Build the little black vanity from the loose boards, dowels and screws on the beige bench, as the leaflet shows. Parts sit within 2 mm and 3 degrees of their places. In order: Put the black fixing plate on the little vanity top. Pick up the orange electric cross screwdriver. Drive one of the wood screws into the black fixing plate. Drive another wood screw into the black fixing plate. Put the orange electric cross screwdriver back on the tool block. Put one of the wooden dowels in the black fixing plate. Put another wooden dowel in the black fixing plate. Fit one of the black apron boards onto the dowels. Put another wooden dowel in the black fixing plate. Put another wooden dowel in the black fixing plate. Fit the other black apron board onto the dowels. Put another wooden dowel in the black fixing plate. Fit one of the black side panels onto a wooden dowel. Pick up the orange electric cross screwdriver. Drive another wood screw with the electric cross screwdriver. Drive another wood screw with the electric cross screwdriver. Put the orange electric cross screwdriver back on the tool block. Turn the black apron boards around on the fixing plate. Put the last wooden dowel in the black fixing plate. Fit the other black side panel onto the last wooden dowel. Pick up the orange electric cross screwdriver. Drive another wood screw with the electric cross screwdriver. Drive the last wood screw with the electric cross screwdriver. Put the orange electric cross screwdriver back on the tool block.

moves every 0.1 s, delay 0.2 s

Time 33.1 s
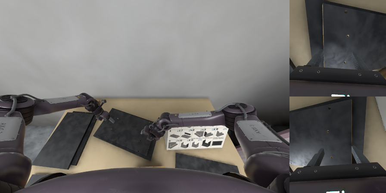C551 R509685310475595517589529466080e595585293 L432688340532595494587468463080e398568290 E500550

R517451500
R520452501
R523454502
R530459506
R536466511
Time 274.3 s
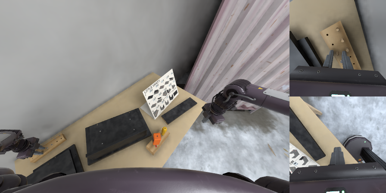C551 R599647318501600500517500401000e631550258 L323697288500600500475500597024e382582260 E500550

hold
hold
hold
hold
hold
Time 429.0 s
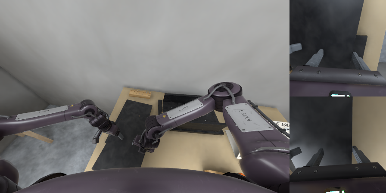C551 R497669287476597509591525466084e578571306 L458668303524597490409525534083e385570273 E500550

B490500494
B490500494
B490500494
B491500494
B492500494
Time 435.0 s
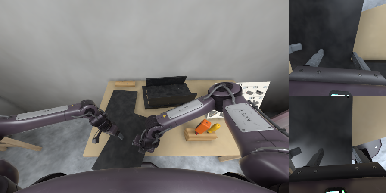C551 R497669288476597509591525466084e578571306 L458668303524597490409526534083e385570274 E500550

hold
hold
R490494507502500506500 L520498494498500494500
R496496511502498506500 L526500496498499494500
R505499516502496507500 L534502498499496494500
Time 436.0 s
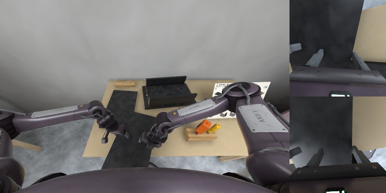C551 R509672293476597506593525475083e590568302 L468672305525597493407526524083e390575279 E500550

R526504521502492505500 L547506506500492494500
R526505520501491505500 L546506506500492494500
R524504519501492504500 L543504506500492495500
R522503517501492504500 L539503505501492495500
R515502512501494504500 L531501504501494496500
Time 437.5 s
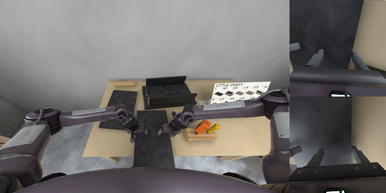C551 R539681310473596500596527499082e609562290 L497681311529596499404529500082e409589291 E500550

R482501499 L516499499
R482500500 L517498499
R481498499 L518497499
R480497499 L519496498
L519496499
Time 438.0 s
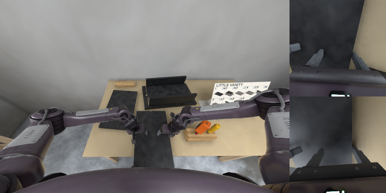C551 R539684310474597501597526500083e607565291 L496684311525597501403525500083e412590291 E500550

hold
hold
R483496499 L516496499
R486496499e507507493 L513496499
R489496499e509508491 L510496499
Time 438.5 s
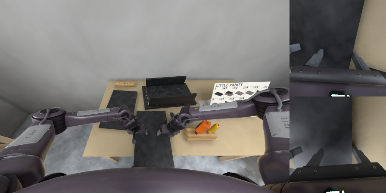C551 R539685311476597501597524500083e607565292 L497685311524597501403524500083e413590292 E500550

R493496499e508505492 L507495499
R497492499e512504488 L503492499
R501486499e513501487 L498487499501500496500
R502476499e512493489 L495478500502500498500
R504469500 L492474501504501500464
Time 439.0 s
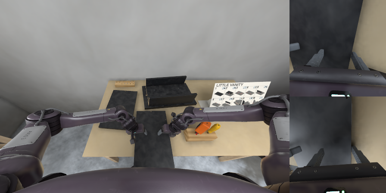C551 R539683310470595501595530500080e611567287 L496683311529596501404529500080e409590290 E500550

R507462503 L485476505509504501500
R509456506 L478480510516506502500
R511452508 L472485513522509502500
R513451509 L467488515527511502500
R513450510 L465489515528512503500e464483464
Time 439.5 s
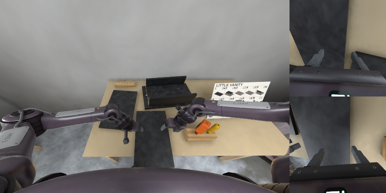C551 R543663313469595502595531501080e619559280 L488671315529594517405527512079e399583286 E500550

R513450510 L465489515528511503500e469483463
R514451511e507481488 L467489516528511503500
R514450511e504482490 L470489514526510503500
R514450511e504484491 L477491510520507502500
R514451511e501486494 L485494506513505501500
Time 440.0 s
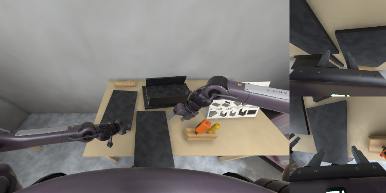C551 R551635319469595502595531501080e625549271 L470665324533577555410508542044e382575267 E500550

R513453510e500486496 L493496503507503501500
R512457509 L498498501
R509467507
R506479504e497489501
R502490501
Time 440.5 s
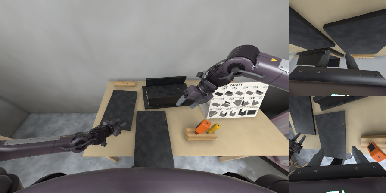C551 R558610325469595502595531501080e627541266 L464663327535567565413499549044e379573261 E500550

hold
R500500499
hold
hold
L500500499 B498497502
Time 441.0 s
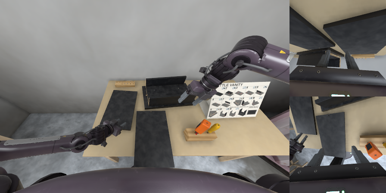C551 R559606326469595501595531501080e626538266 L464663326535567565413499549044e379573261 E500550

B495491505
B491484509
R503499497 B488477513
B485470517
B482465520
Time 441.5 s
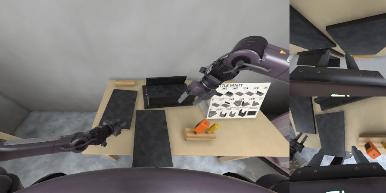C551 R560606325469595501595531501080e626538265 L465663326536567565413499549044e379573261 E500550

B479460523
B476455526
B474451528
B473447530
B471444532
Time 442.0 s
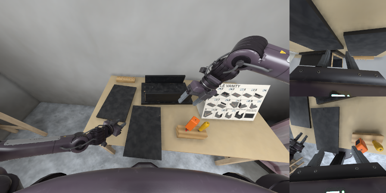C551 R559606326469595501595531501080e625538266 L465663326535567565413499549044e377573263 E500550

B470441534
B469439535
B468438536
B468438536
B469438535
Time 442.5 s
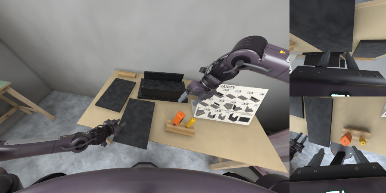C551 R559606326469595501595531501080e624538266 L465663326535567565413499549044e376573264 E500550

B469439535
B470441534
B471443533
B472446530
B474450528
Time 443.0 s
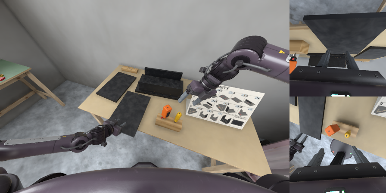C551 R559606326469595501595531501080e623538267 L464663327535567565413499549044e376573264 E500550

B476455526
B479460524
B482465521
B485471517
B487477513
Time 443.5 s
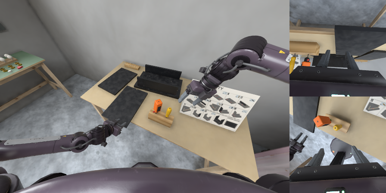C551 R559606326469595501595531501080e624538267 L464663327535567565413499549044e376573263 E500550

B491483510
B494489506
hold
hold
hold
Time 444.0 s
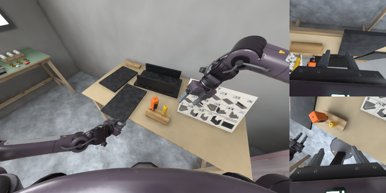C551 R559606326469595501595531501080e625538267 L464663327535567565413499549044e378573261 E500550

hold
hold
hold
hold
hold
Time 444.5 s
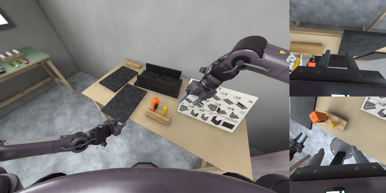C551 R559606326469595501595531501080e626538266 L465663326535567565413499549044e379573260 E500550

hold
hold
L497501500503501503500
L493503502506502507500
L488505504510503512500
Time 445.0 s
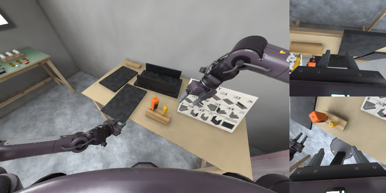C551 R559606326469595501595531501080e626538266 L464663327535567566413498549044e379573261 E500550

L484506506514504516500
L481508508516505519500
L479508508518505521500
L479508508519505522500
L479508508519505522500
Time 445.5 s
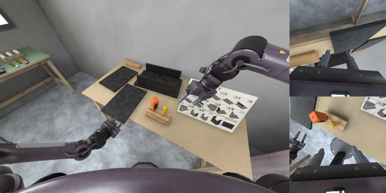C551 R559606326469595501595531501080e626538266 L456667331523558578422462550044e381578262 E500550

L479507508519506522500e515521510
L480506508518506522500e515522505
L481506508518505522500e514525497
L481508507519505522500e514528491
L481511507519505521500e516531486
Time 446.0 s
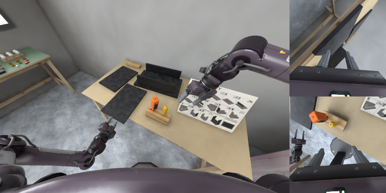C551 R559606326469595501595531501080e626538266 L445671335513534593453420536044e388590265 E500550

L482515507518505520500e520533483
L484521506516504519500e527535484
L486525505513504517500e533536485
L489522503510503512500e532530487
L492516501506501508500e527522490
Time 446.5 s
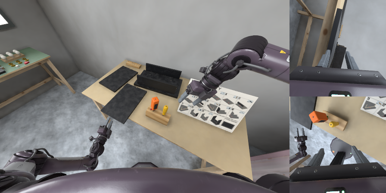C551 R559606326469595501595531501080e626538266 L436680340515506599490401508044e398607258 E500550

L496508500
L498502499
L499499500500500500500
hold
hold
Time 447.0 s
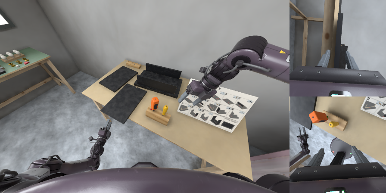C551 R559606326469595501595531501080e626538266 L433686340517500599500400500044e409617253 E500550

L501499504
L503499509
L506500517e509505502
L507500523e512506502
L507500525e514505507
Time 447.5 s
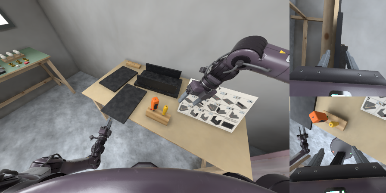C551 R559606326469595501595531501080e626538266 L434686344517500599500400500044e410617254 E500550

L507499525e515505511
L507499521e514504511
L505499516e512503510
L503499511e509502507
L502499505e505503504
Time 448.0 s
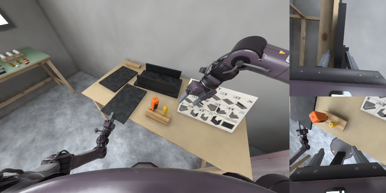C551 R559606326469595501595531501080e626538266 L438687357517500599500400500044e417620257 E500550

L501499502e503501503
Le503501502
hold
L500499499500500500460
L500499499500500500460
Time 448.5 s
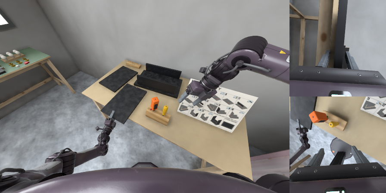C551 R559606326469595501595531501080e626538266 L439687360517500599500400500044e419620259 E500550

L500499499500500500460
hold
L499499499501500500469
hold
hold
hold
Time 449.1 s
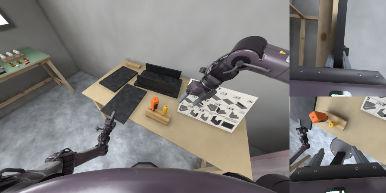C551 R559606326469595501595531501080e626538266 L439687360517500599500400500018e419620260 E500550

hold
hold
L499492499499500501500
L499484500497500502500
L499474500494500504500e451469506
L499467499492500505500e450462507
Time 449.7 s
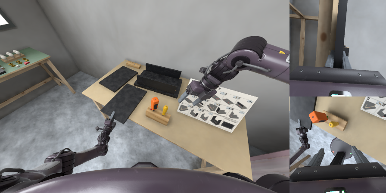C551 R559607326469595501595531501080e626538266 L439686359517501599500400501018e417619259 E500550

L498461498491501505500
L498456498489502506500
L500452498488502507500
L501452497488503507500
L501452497488504508500
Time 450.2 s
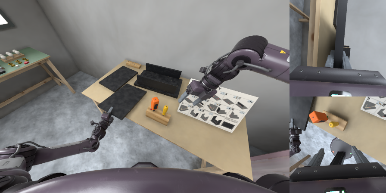C551 R559606326469595501595531501080e626538265 L439668360516520597510402519018e390597260 E500550

L501451496487504508500
L502451496487505509500
L502451496487506509500
L502452496487507509500
L501453496488507510500
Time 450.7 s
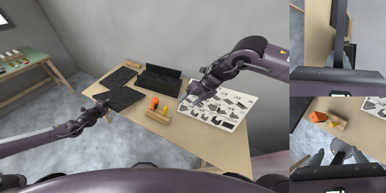C551 R559606326469595501595531501080e626538265 L439642358516548586527414543018e376572253 E500550

L501456496489508510500e501485511
L502457496489509511500
L501458497489509511500
L502461497490510511500
L502463498492510511500
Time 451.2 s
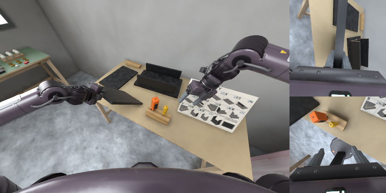C551 R559606326469595501595531501080e626538265 L438618356512574567550437560018e375560257 E500550

L503466498493510510500e512484528
Re499500503 L503470499494510509500e511476521
L503476498495509508500e509466513
L501479497496508508500e509459507
L498480496495509510500e513453505
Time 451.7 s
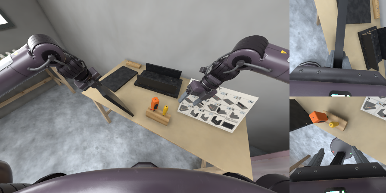C551 R559606325469595501595531501080e627539265 L437602354502589545573468560018e383552275 E500550

L498481496494511511500e517454505
L504481496496512510500e519460504
L512482494498512508500e519467503
L526481490499512505500e520469502
L538480485499512503500e524466501
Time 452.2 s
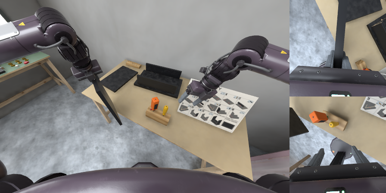C551 R559606325469595501595531501080e627539265 L437593353489594532588494547018e393527280 E500550

L547479483500513501500e527463498
L549480483502513500500e528464495
L548481483502513500500e527472497
L544482483501512501500e525482502
L534484487500509501500e520488504
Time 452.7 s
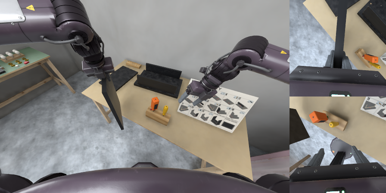C551 R559606325469595501595531501080e626539265 L458584346493594533597499525018e405509278 E500550

L522488492501506500500e515490500
L511492495e509493498
L502495496501501500500e505497500
Le503499501
hold
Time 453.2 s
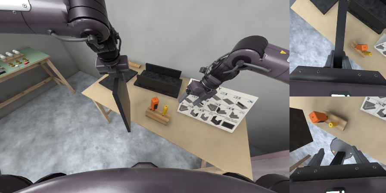C551 R559606325469595501595531501080e626539265 L474579340497594534599499510018e413502278 E500550

hold
hold
hold
L499495498
L498495498
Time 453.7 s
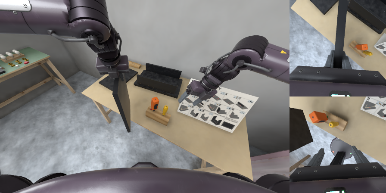C551 R559606325469595501595531501080e626539265 L474579340497594534600500510018e413502278 E500550

hold
hold
hold
B501501499
B504503498
B508507495
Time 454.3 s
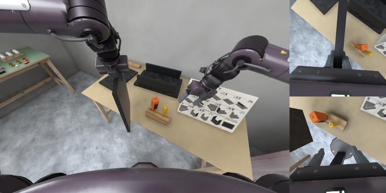C551 R559606325469595501595531501080e626539265 L474579341497594534600500510018e413502277 E500550

B513511492
B518515489
B524519486
B528523484
B532526481
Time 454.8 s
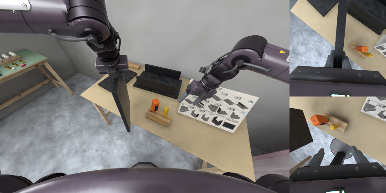C551 R559606326469595501595531501080e625539267 L473579341497594534600500510018e412502279 E500550

B535529479
B539532477
B542534475
B545536473
B547538472
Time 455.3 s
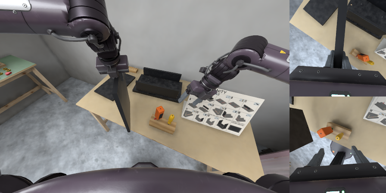C551 R559606326469595501595531501080e626539266 L474579341497594534600500510018e413502278 E500550

B549539471
B550540470
B551541469
B552542469
B553542469
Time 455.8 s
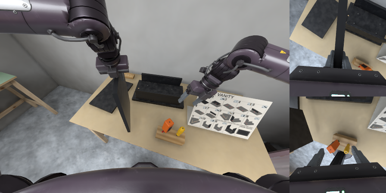C551 R559606326469595501595531501080e626539265 L474579341497594534600500510018e413502278 E500550

B552541469
B550540470
B549539471
B547538472
B545536473
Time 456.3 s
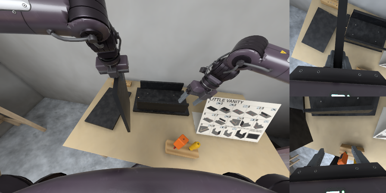C551 R559606325469595501595531501080e627539265 L474579341497594534600499510018e414502277 E500550

B542534475
B539532477
B534529479
B531525481
B527521484
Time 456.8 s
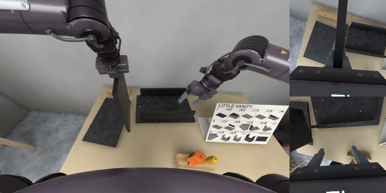C551 R559606325469595501595531501080e627539265 L474579340497594534600499510018e413502277 E500550

B523518486
B518515489
B513511492
B508507495
hold
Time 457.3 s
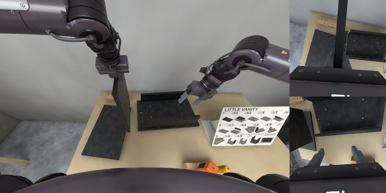C551 R559606325469595501595531501080e627539264 L474579340497594534600500510018e413502277 E500550

hold
hold
hold
hold
hold
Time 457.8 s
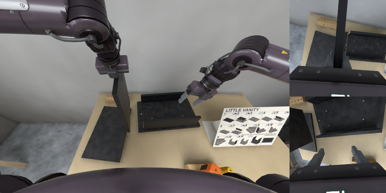C551 R559606325469595501595531501080e626539265 L474578340497594534600500510018e413502278 E500550

hold
hold
hold
hold
R503504499499504499460 L504499501
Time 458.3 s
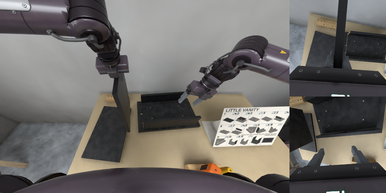C551 R559606325469595501595531501080e626539265 L474579341497594534600500510018e413502277 E500550

R506510500498510498460 L510504505
R511518501498517497460 L518510511
R516523501497523496500 L525513515500501500500
R519527501496527496470 L528514516
R520529502495529495500 L527514515
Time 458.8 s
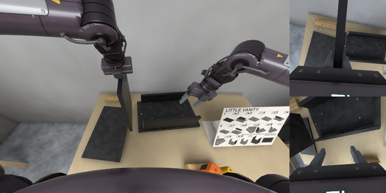C551 R562611326472596503595528486066e627541265 L478582344497594534600500510018e418503282 E500550

R520530501495530495500 L519510511
R519529500496530495500 L511504506501501500500
R519528500496530494500e497503507 L503499501
R519528500495530494500
R519529501495529495500 L498495497
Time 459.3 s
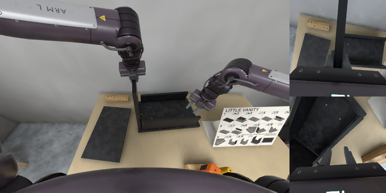C551 R573628327483598506574517435036e627546263 L490591352498594534600500508018e429506290 E500550

R519530501496529495500 L499495498500500500500
R519528500496528495500 L500496498
R517524499496526495500
R512518499497519496500
R507511499498512498500
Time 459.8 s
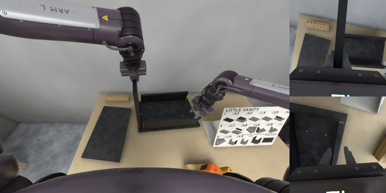C551 R584644328496600503529504404036e626549268 L491590352497594534600500508018e430506291 E500550

R503504499499506499500
hold
hold
hold
hold
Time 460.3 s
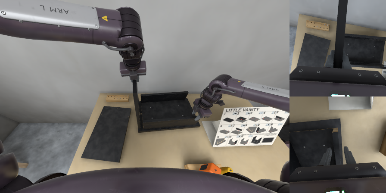C551 R588650329500600499508499400036e624551271 L491590352497594534600500508018e430506290 E500550

R498498498
R497497497
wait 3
L500497498
L501498498
L501499498500500500500
